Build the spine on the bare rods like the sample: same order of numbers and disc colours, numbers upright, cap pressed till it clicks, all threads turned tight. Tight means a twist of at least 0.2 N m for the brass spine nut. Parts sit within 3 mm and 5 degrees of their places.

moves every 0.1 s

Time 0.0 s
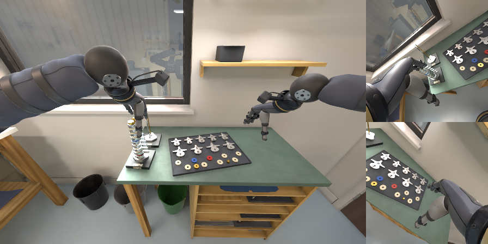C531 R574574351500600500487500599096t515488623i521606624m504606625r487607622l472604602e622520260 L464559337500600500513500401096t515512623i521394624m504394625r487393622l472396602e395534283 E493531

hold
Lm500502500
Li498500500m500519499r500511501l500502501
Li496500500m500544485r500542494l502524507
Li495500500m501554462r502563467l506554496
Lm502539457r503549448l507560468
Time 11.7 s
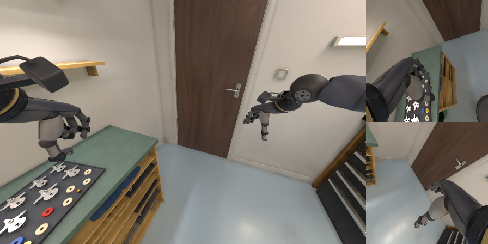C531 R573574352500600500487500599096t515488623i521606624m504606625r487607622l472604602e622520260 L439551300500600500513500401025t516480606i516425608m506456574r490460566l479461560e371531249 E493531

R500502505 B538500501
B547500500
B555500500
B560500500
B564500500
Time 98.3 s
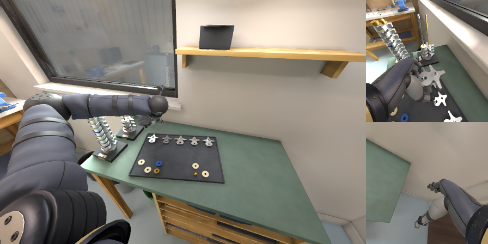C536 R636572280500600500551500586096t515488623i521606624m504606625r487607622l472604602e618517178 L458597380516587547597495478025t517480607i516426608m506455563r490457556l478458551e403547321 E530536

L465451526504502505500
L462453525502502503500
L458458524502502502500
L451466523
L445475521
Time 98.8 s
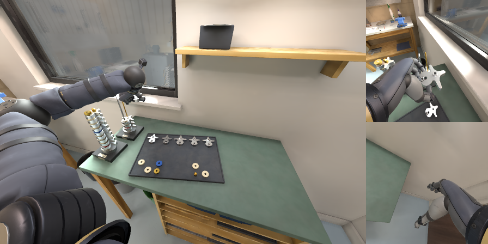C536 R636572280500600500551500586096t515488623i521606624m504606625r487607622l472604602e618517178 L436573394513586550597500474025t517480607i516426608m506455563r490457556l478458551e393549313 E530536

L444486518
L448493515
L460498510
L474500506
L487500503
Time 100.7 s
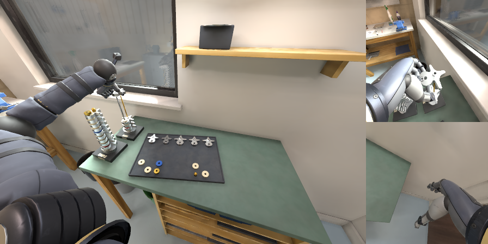C536 R636572280500600500551500586096t515488623i521606624m504606625r487607622l472604602e618517178 L410571401514585550596500473025t517480607i516426608m506455563r490457556l478458551e386556305 E530536

L500509500500501500500
L501508499
L500507499
L500505500
hold
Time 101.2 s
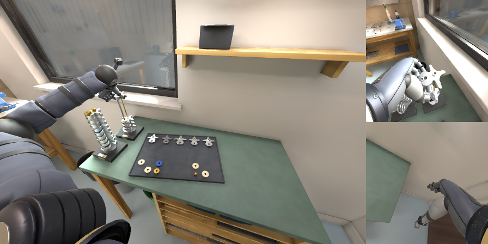C536 R636572280500600500551500586096t515488623i521606624m504606625r487607622l472604602e618517178 L410576401515585550596500472025t517480607i516426608m506455563r490457556l478458551e386557304 E530536

Lt499488497i502513495
hold
hold
L500508499
L500519499
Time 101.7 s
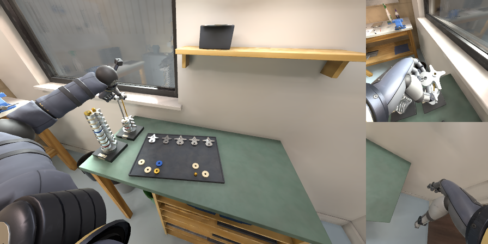C536 R636571280500600500551500586096t515488623i521606624m504606625r487607622l472604602e618517178 L410576401515585550596500472025t515480607i516426608m506455563r490457556l478458551e385557304 E530536

L500532500
L500539500
L500543499
L500545499
L500541499
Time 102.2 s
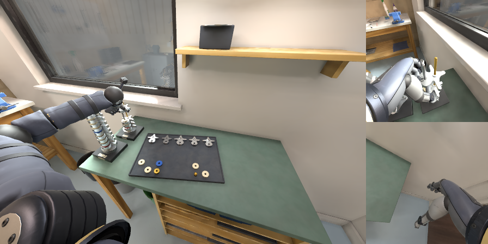C536 R636571280500600500551500586096t515488623i521606624m504606625r487607622l472604602e618517178 L410598401515585550596500472025t515481607i516426608m506455563r490457556l478458551e384560302 E530536

L501533500t502488497
L500524500
L500516499t502491498i502510497
L500508499t500497499i500503499
L500503500t499501500i500499500
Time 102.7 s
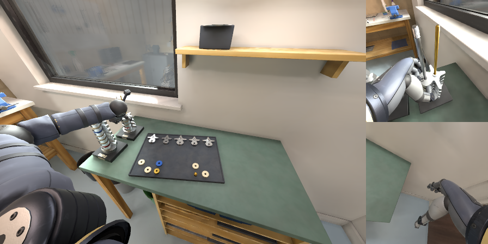C536 R636572280500600500551500586096t515488623i521606624m504606625r487607622l472604602e618517178 L410611401515585550596500472026t516481607i517426608m506455563r490457556l478458551e384561302 E530536

Lt498502500i499498500
L500501500t499504502i500497500
Lt498504504i499496502
Lt500505505i499495505m500502504r500500503l500502504
Lt500503503m500501505r500501504l500501503
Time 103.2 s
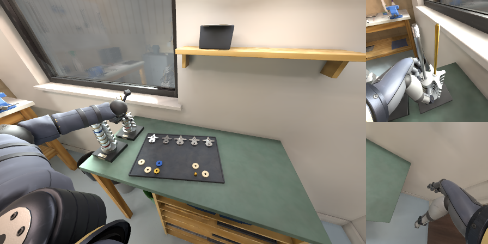C536 R636572280500600500551500586096t515488623i521606624m504606625r487607622l472604602e618517178 L410611401515585550596500472033t514485610i516421609m506455563r490457556l478458551e384560303 E530536

Lt501502501m500501510r500502507l501502506
hold
Lm500500507r500499503l500500503
Lm500499508r500500502l500500502
L499498501m500499509r500500502
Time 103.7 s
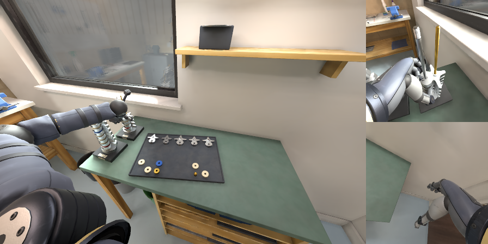C536 R636572280500600500551500586096t515488623i521606624m504606625r487607622l472604602e618517179 L410610401515585550596500472036t515488612i515418613m507457573r490459564l478461558e384561303 E530536

L499491501m499498508
L501489499500499500500m499498505r500501501l500500501
L505489493500497500500m500500498
L511490483499494498500m500501495
L517491475499492495500t500499498i500502498m500501494
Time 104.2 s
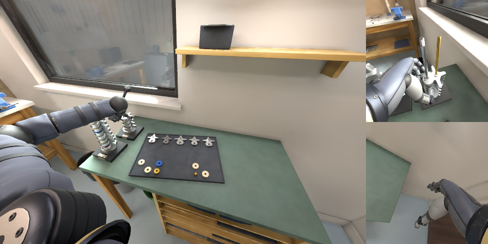C536 R636571280500600500551500586096t515488623i521606624m504606625r487607622l472604602e618517178 L413605397513586550597499476036t515488612i515418613m506456578r490460566l478461559e384560302 E530536

L522496469500490492500t501495495i501505495
L525504466499488488500
L526513466499488486500t501496497i501504497
L526520468499488485500i500499500
L524521463496487487500t500496499i500504499m500500499r500500499l501500499
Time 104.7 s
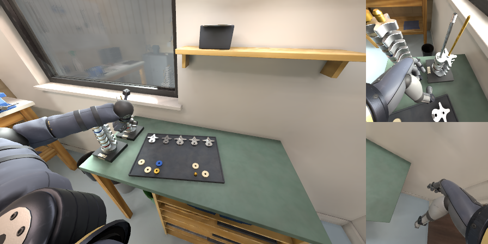C536 R636572280500600500551500586096t515488623i521606624m504606625r487607622l472604602e618517178 L426609380521582553597477497027t516482607i516424608m506456574r490460566l478461559e383561300 E530536

L523517455494485490500t500498500i500501500m501500500r500500501l501500500
L523511449492484498500t501496500i501504499m500500499r500500499l500500499
L522506447489484507500t500501500i500501500m500500501r500500501l500500501
Re500500499 L521505453489485511500t500498499i500504499m500500499r500500499l500500499e525483534
L520506461490487513500t500501500i500499501m500500501r500500501l500500501e532480538
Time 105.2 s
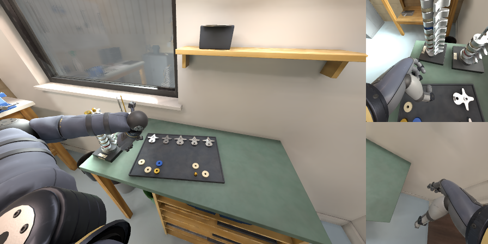C536 R636571280500600500551500586096t515488623i521606624m504606625r487607622l472604602e618517179 L438615353505589545594480529023t516480606i517427607m506456574r490460566l479461559e389558309 E530536

L521510465492489513500e537481539
L525519464493489511500e545489540
L528524468495490507500e546495536
L530528474496492504500e544502531
L526526483497495501500e538504523
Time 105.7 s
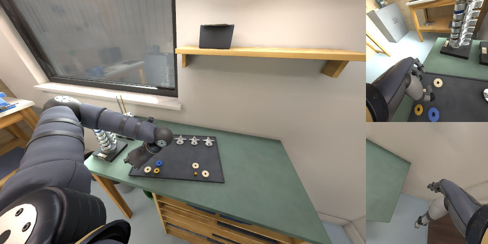C536 R636571280500600500551500586096t515488623i521606624m504606625r487607622l472604602e618517178 L450625336482592535588499547024t516480606i517426608m506456575r490460566l478461560e412552328 E530536

L518520490498497500500e525506514
L510512495e512505507
L504505498e506501503
Le501498501
hold
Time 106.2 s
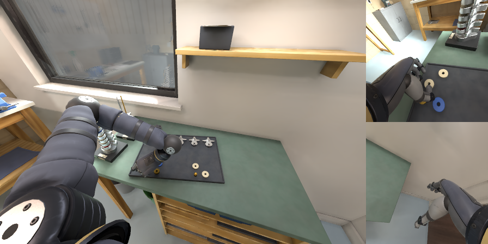C536 R636572280500600500551500586096t515488623i521606624m504606625r487607622l472604602e618517178 L456631333481593533587500550024t516480606i517426608m506456575r490460566l478461560e419555333 E530536

hold
hold
hold
L501510499
L501519498
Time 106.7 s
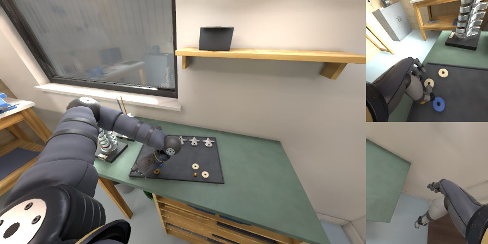C536 R636573280500600500551500586096t515488623i521606624m504606625r487607622l472604602e618517179 L456634333481593533587500550024t516480606i517426608m506456575r490460566l478461560e420556333 E530536

L500520499
L500515500t500497500i500505500
L500509500t501490500
L500505499t501492500i501505500
Lt501498500i501505500
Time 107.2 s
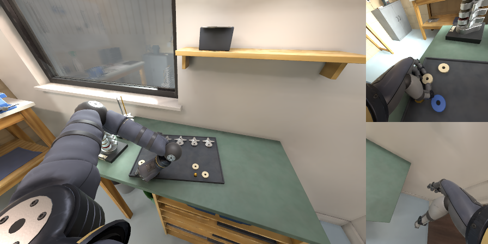C536 R636573280500600500551500586096t515488623i521606624m504606625r487607622l472604602e618517178 L456641332481593532587500549015t517473606i517430608m506456575r490460566l478461560e422560334 E530536

Lt499505500i500501500
Lt499502499i500503498m500500499r500500499l500500499
Lt500498499i501505498m500500497r500500497l501500497
Lt500496499
Li500504499m500500497r500500497l501500497
